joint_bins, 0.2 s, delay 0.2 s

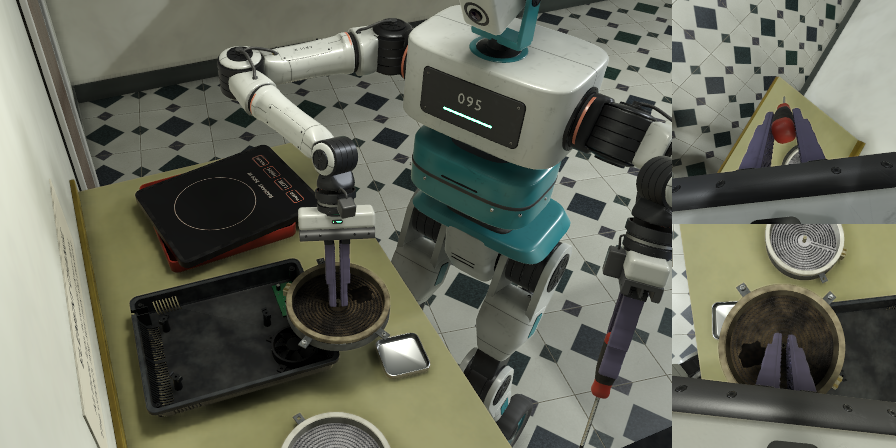R joints 90 34 -93 114 -106 68 40, 465 -37 133, 29 28 -92, 69 -72 0, 9. L joints 122 88 -97 129 -97 93 146, 410 403 271, 45 14 -88, 85 25 47, 27. Torso joints 363. Base. Camera 1078 461 1035, -57 -47 -68, -64 77 0

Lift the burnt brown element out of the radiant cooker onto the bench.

128 122 130 128 141 124 99 1 128 128 128 128 128 128 128 0 127 128 128 128
